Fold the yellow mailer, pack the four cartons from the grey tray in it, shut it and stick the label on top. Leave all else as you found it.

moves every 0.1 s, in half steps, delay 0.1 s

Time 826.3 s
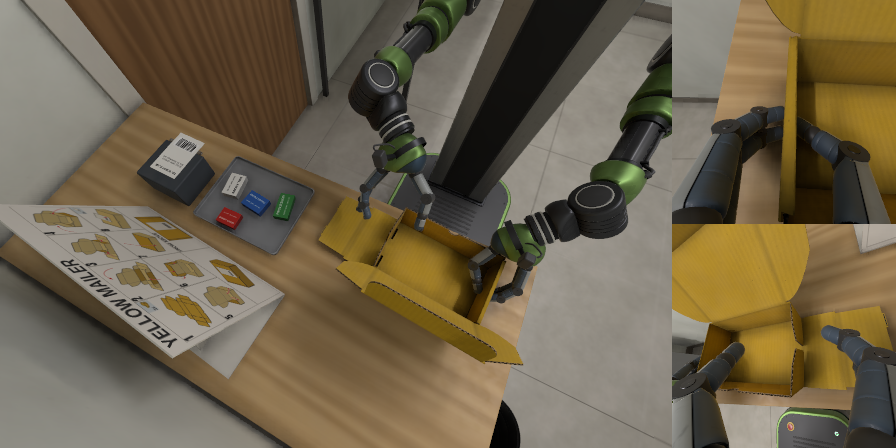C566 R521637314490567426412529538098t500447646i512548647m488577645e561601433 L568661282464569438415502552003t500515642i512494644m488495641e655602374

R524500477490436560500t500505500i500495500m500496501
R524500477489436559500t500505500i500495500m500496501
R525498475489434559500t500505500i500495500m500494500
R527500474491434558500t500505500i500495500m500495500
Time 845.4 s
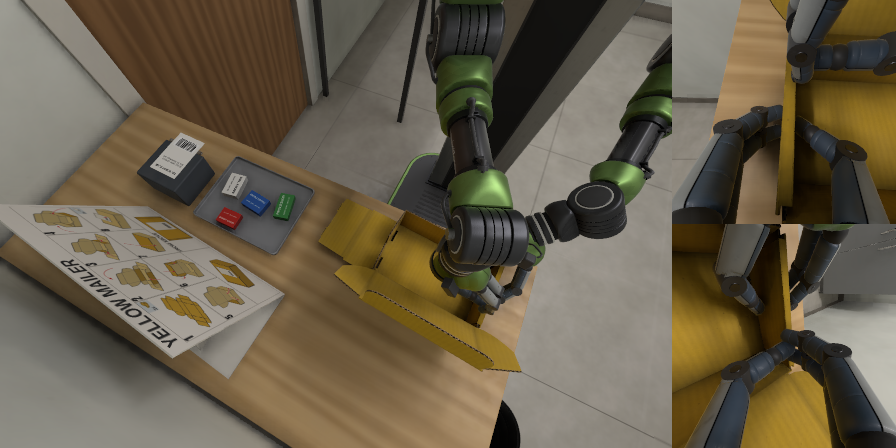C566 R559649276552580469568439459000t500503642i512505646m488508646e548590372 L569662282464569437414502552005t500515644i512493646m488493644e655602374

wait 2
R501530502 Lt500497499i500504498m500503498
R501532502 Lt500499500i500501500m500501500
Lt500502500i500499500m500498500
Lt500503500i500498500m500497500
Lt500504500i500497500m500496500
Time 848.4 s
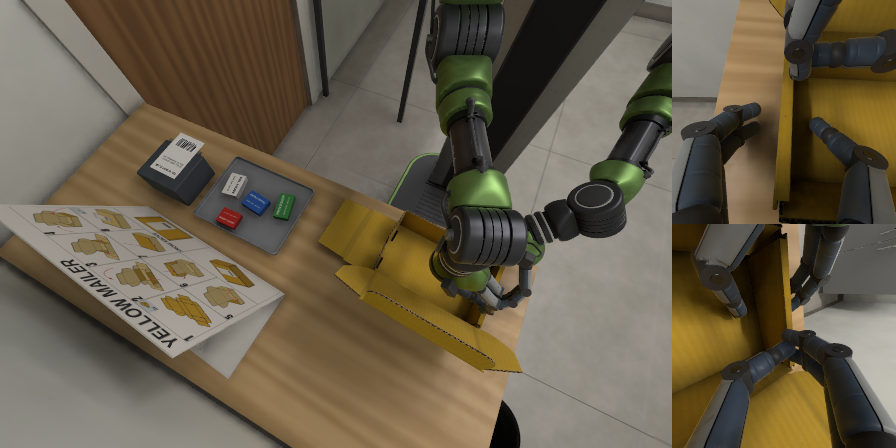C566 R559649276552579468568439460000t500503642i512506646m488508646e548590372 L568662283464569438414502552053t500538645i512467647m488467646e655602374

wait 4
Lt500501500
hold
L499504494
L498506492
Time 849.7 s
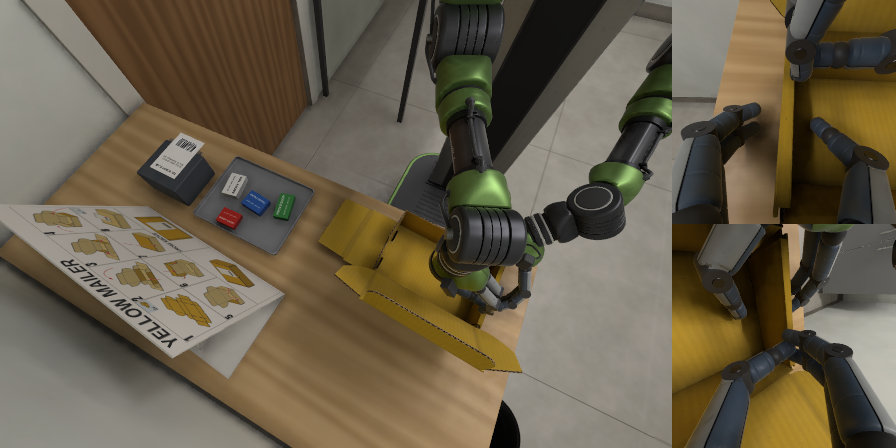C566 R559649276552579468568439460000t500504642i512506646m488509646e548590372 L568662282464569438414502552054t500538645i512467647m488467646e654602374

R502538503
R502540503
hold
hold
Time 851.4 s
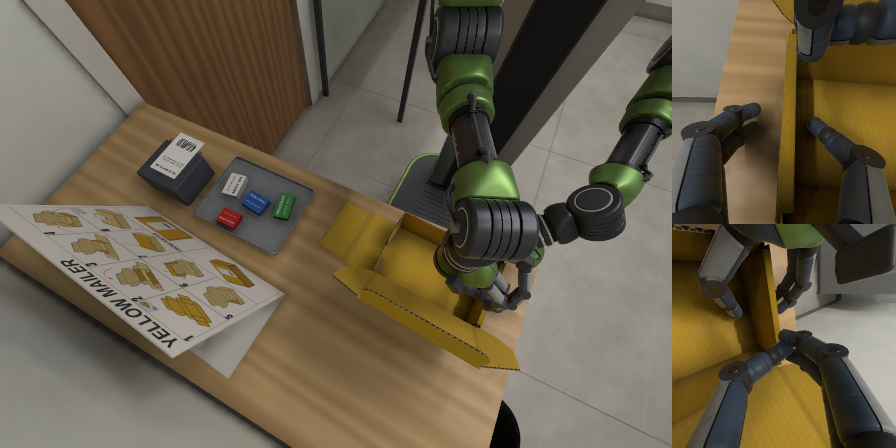C566 R560644276553579468568439459000t500501642i512503646m488506646e548590372 L568663282464569438415502552050t500535645i512467647m488467646e654602374

Rt500502499i500495497
hold
Rt500501499i500495497
Rt500504498i500493497m500494497
Rt500506497i500491496m500492496
Rt500507496i500490495m500491495
Rm500492496
Rt500507496i500490495m500491496
Rt500509495i500488494m500490495
Rt500510495m500489495
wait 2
Rt500508495i500489494m500490495
Ri500490495m500491496
Rt500509495i500489494m500490495
Rt500511493i500487493m500488494
Rt500512493i500486493
Rt500513492i500486492m500487493
Ri500485492m500487493
Rt500513492m500486493
Rt500515490i500484491m500485492
hold
Ri500484491
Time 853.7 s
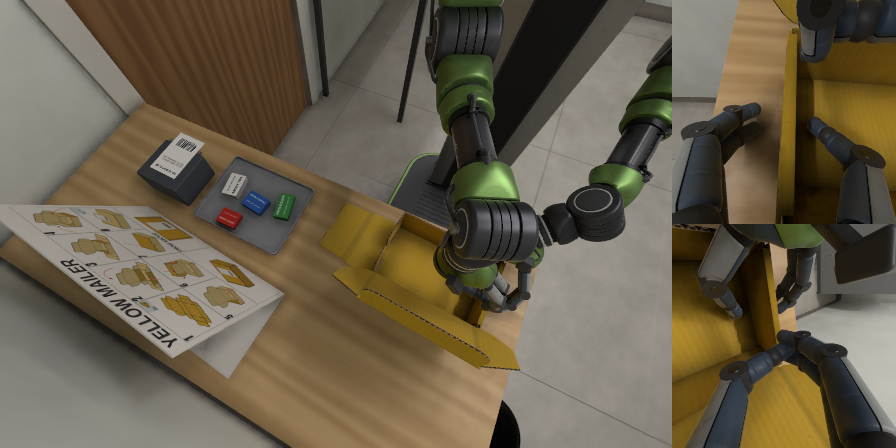C566 R560644276553579469568439459000t500504641i512500645m488502644e548590372 L568663282464569438415502552050t500535645i512467647m488467646e654602374

Rt500517489i500482490m500484491
Rt500518488i500482489m500483490
hold
Ri500482489
Rt500519486i500481488m500482489
Rt500520486i500480488
Rt500521485m500481489
R495496507498500497500t500520485i500480488 L501496502t500496500i500504500m500504500
R474486528488500482500t500506495i500494495m500495496 L500484504t500495500i500505500m500505500
R450474553479502466500t500475505i500520502m500522503 L499468507t500495500i500505500
R424470574474506462500t500457506i500536503m500535503 L499440510501498502500t500492498i500506499m500506499
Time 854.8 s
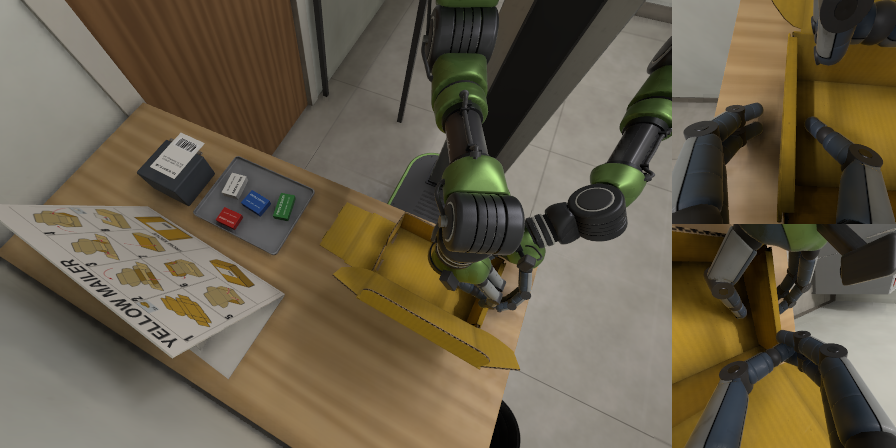C566 R558642278557574466564433461000t500503640i512501644m488504644e547591375 L568661282464569438415502552044t500531646i512470647m488470646e655602374

R410470582476512465500t500452505i500542502m500540502 L495420512t500498500i500501500m500501500
R405478585483514473500 L493418513501498502500
R404488583487514480500i500517499 L489432513502498499500t500502501
R403498581490512487500 L472456516503498494500
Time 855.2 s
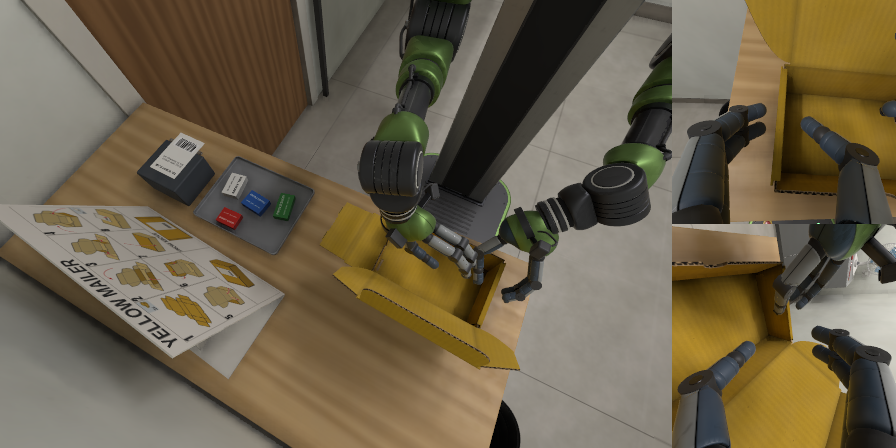C566 R542637292568556452546417468067t500457646i512541647m488542647e542598392 L567648284464570438414501551038t500528645i512472647m488472646e657602376

R405506580493512492500 L450476517507498487500
R402514579497512495500 L428490522511498478500
R402518579498512497500 L415492524515498473500
R400522576499510498500 L420492524515498473500
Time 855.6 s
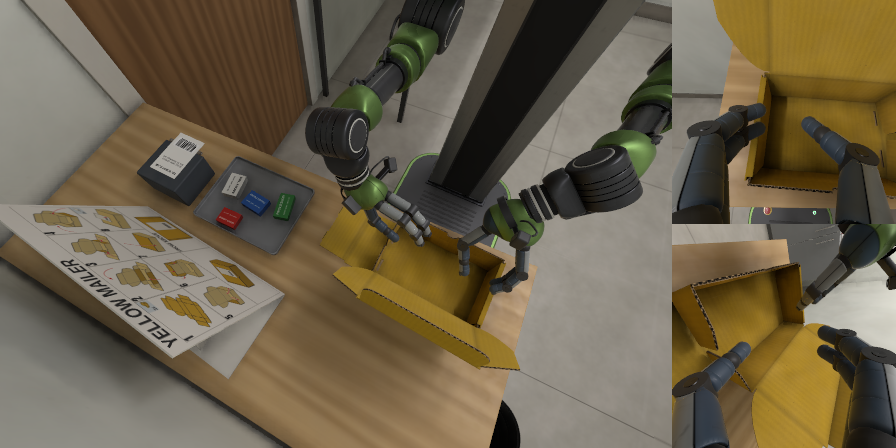C566 R524638306566551445539414468074t500454645i512545647m488545646e541601403 L558644287471575441414506550039t500528646i512472647m488472646e654602371

R398522572500508500500 L437496519511498478500
R396518569501508502500 L464512513507500487500
R396514565505506504500 L485530506
R396514560508506507500 L499558503
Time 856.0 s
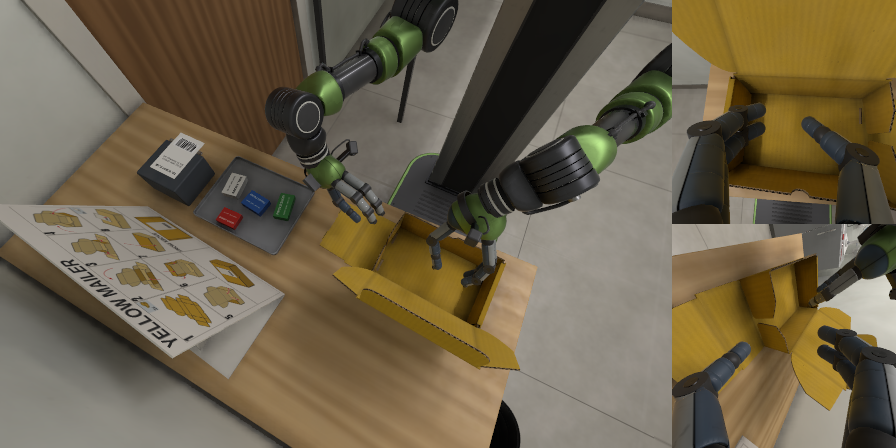C566 R505642319564550441537413466074t500454645i512545647m488545646e539601406 L548645290482582446414514550039t500528646i512472647m488472646e644602362

R401516553511504512500 L503578501
R433528535515504519500 L503586501500500500500
R469542515519502522500 L503578501
R501552497522502522500 L503562501
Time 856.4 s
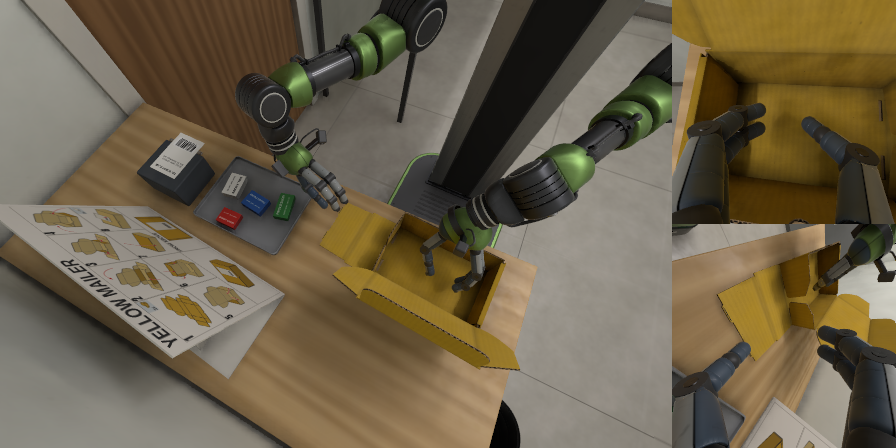C566 R489647328558559443542419459074t500454645i512545647m488545646e533600405 L547659290482582446415514550039t500528646i512472647m488472646e643602362

R515552490521500521500 L504546500
R517536490 L505532502
R510518494507500508500 Lt500504501
R503506496 Lt500505502
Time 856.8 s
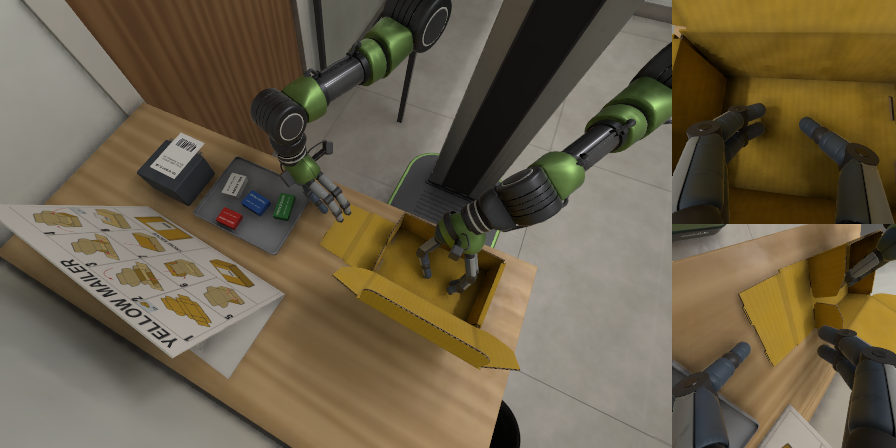C566 R491655327551570450550429451074t500454645i512545647m488545646e534600404 L547663290480581445414513550036t500525644i512472647m488471646e642602361

Lm500501501
Lt500506503
Lt500507503m500502501
Lt500508503
R500500496 Lt500509503m500502501
R501502493 Lt500509503
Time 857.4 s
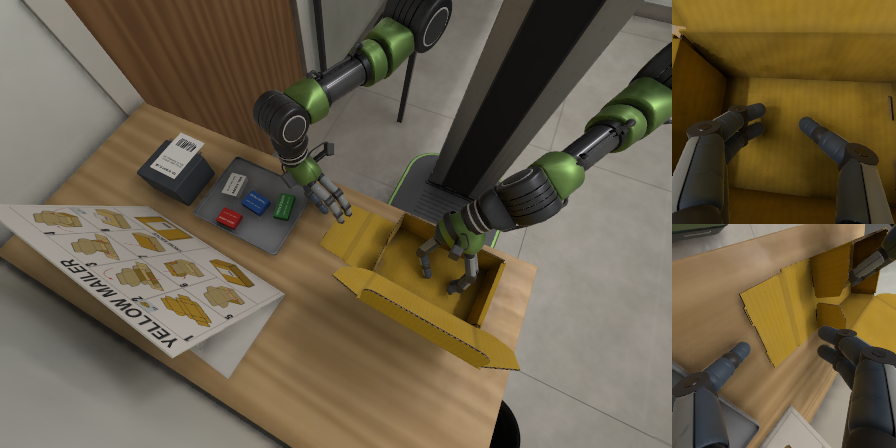C566 R491655327550571450551429450074t500454645i512545647m488545646e535600404 L547663290480581445414512550036t500525644i512472647m488471646e642602361

Lt500510503m500502501
Lt500511503
hold
Lt500512503
hold
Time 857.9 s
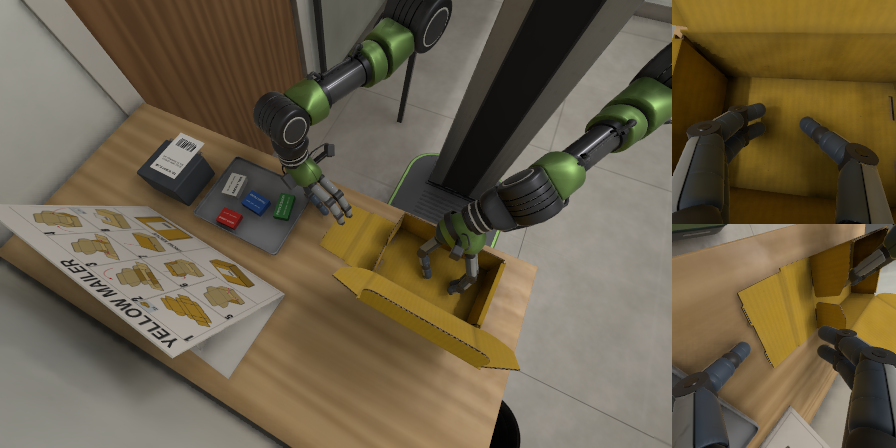C566 R491655326550571450551429450074t500454645i512545647m488545646e534600403 L547663290480581445414512550037t500526645i512472647m488473647e642602361

R501504497t500508500i500492500m500494500 Lt500512503
R503512496t500511500i500490500 Lt500513503
R506520494t500505500i500495500
R506522494t500505500i500495500m500495500 Lt500514503
R510518492m500495500 Lm500500501
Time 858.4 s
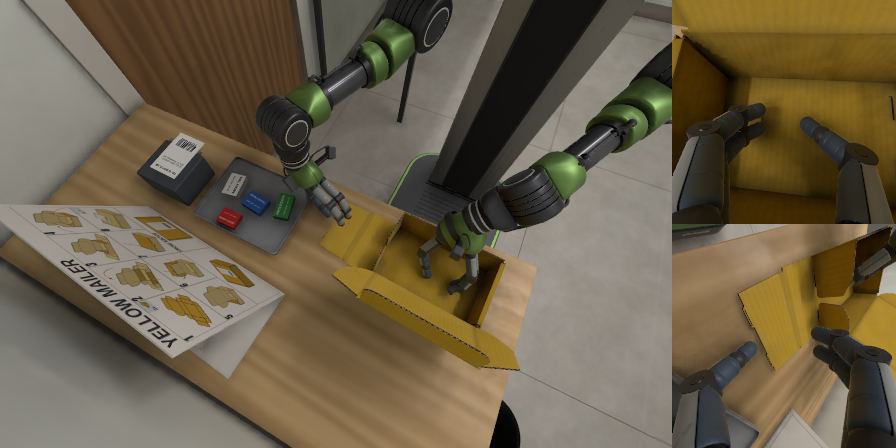C566 R492658326550571450551429451060t500462645i512537647m488540646e535600403 L547663290479581445414512550037t500527645i512472647m488473647e642602361

R513510490t500502500i500498500m500499500 Lt500515503
R518506488t500510499i500492499m500492500
R520504487t500499500i500499500m500498500
R516502487 Lt500516503
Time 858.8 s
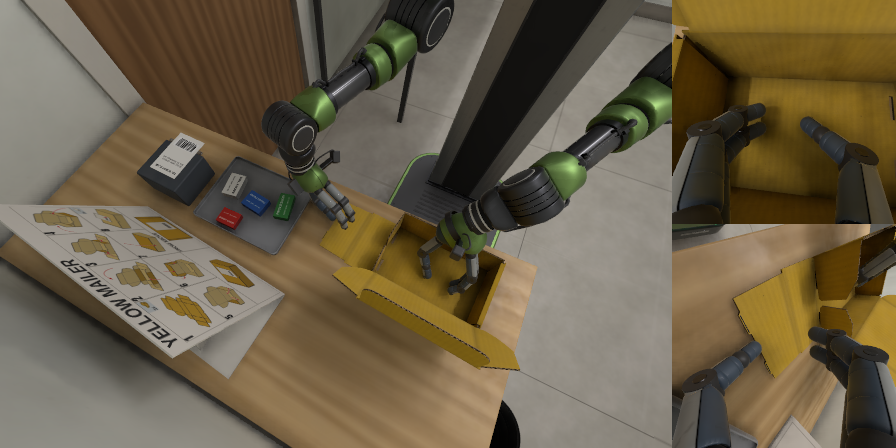C566 R494659324550571451551430450050t500467645i512533646m488534646e535600403 L547663290479581445414512550037t500527645i512472647m488473647e642602361

R513502490
R510504492t500500501 Lt500517503m500499500
hold
Lt500518503
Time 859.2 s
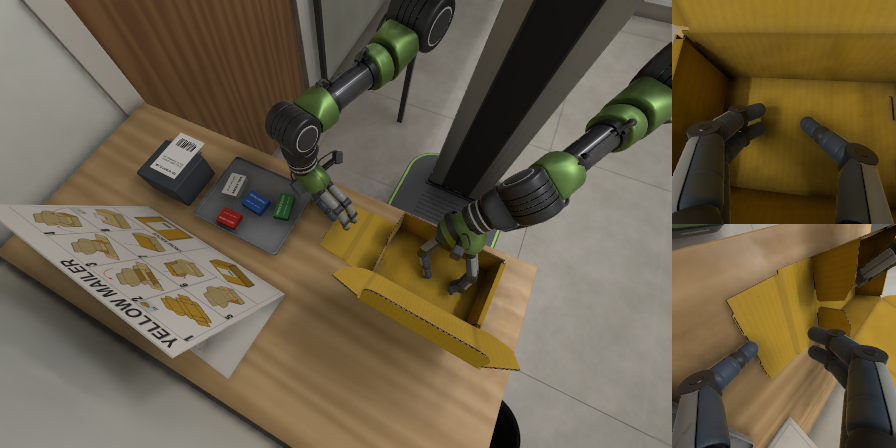C566 R495659324549572451551430450055t500462645i512534647m488534646e536600404 L547663290480581445414512550037t500527645i512472647m488473647e642602361

Rt500502501
R508506493t500503501 Lt500519503
R508502493 Lm500498500
R510496492t500504501 Lt500520503
R510492492
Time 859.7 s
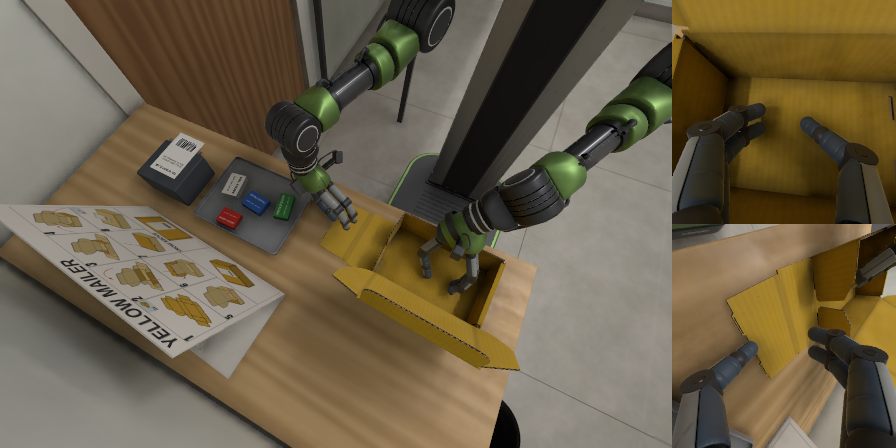C566 R495658324549572451552431450055t500462646i512534647m488534646e536600403 L547663290479581445414512550037t500527645i512472647m488473647e642602361

R510486492t500506500 Lt500521503
R512478493t500509499
R516470491t500511499 Lt500522503m500498501
R520464487t500512499
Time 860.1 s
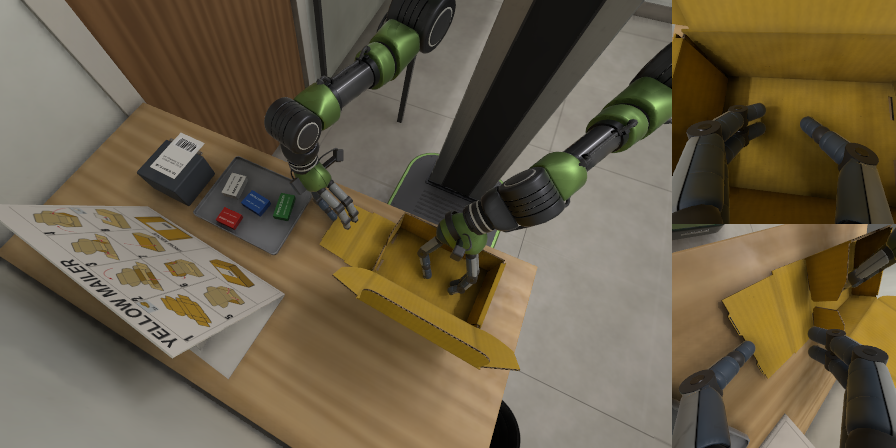C566 R495656323549572451552430450059t500458647i512534647m488534646e536600404 L547663290479581446414512550037t500527645i512472647m488472646e642602361

R524468485t500513498 Lt500523503
Rt500514498
Rt500514498 Lt500523503
R511504491t500513499 L505532502t500524503
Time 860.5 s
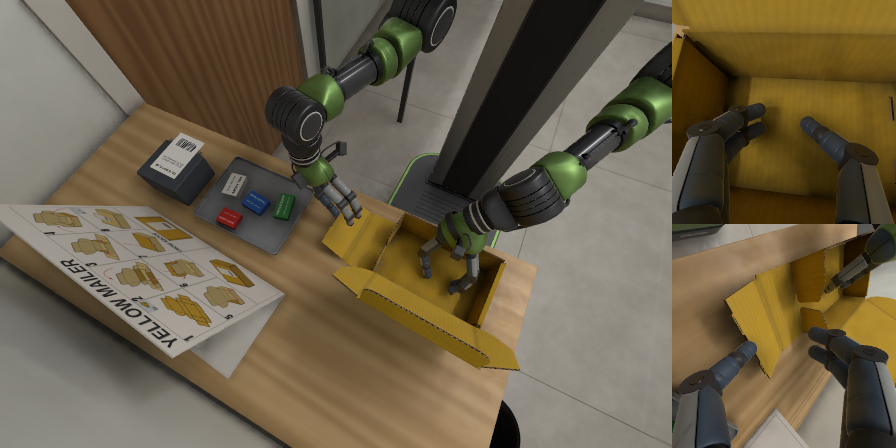C566 R497649322549572451552431450055t500462645i512534647m488534646e537600404 L547663290479581445414512550038t500527645i512472647m488472647e642602361

hold
hold
Rt500503500 Lt500524502
Rt500500501
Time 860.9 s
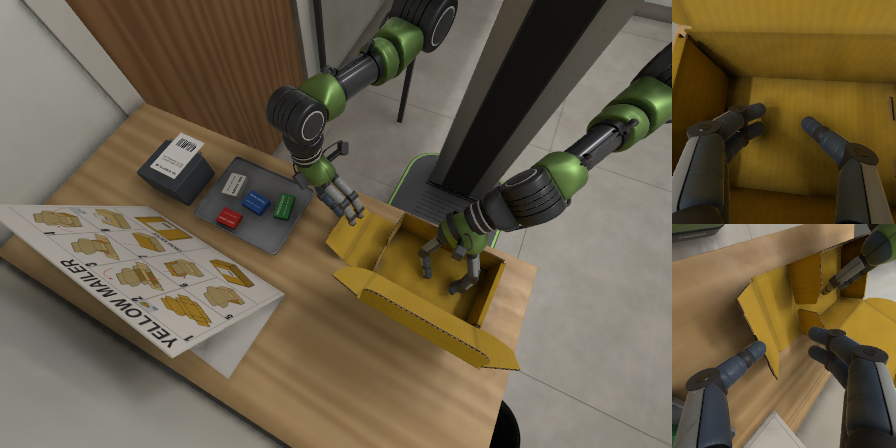C566 R498649322549572451552431450045t500472644i512534647m488534646e537600404 L547663290479581445414511550039t500528646i512472647m488471647e643602362

Rt500498501
R507504492i500499500m500499500
R517494486t500497501 Lm500500499
R530482479
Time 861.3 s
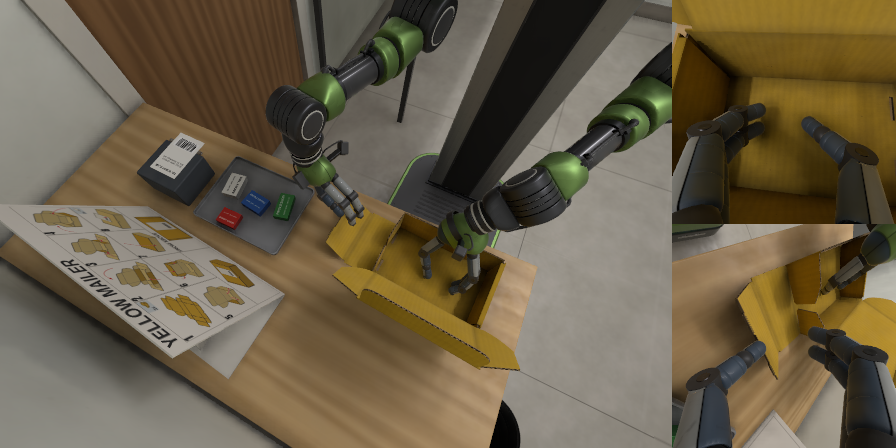C566 R498649322549572451551430450046t500471644i512534647m488534646e537600404 L547663290479581445414511550039t500528646i512472647m488471647e643602361

R540478473t500497502 Lm500501500
R542482472 Lt500524501
R530492479t500497502
R508498493497500495500t500496501
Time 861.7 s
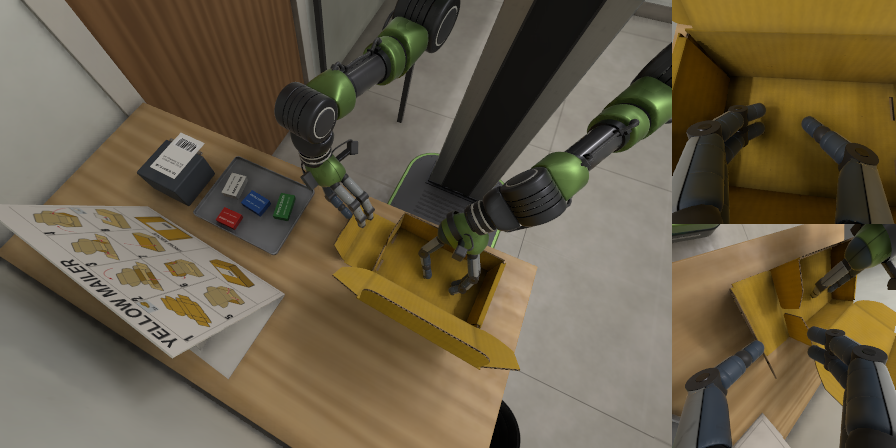C566 R504644319549572451551430450048t500469646i512533647m488534646e539600403 L548663290479581445414511550040t500529646i512472647m488472647e643602362

R469496517490500487500
R435500540483500482500t500496500
R422524553478500478500
R434552550480504477500
